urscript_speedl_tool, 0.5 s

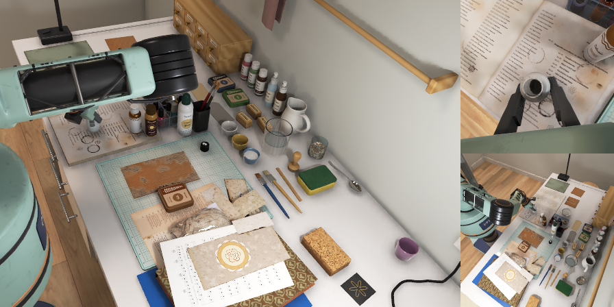R -297 837 939, 16 84 52, 96 0 -28, 34. Camera 883, 8 70 71, 99 -12 0

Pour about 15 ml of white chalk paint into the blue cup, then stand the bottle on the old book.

speedl(in_tool([0.000, 0.000, 0.001, 0.00, 0.00, 0.00]), a=5)
rq_move(32)
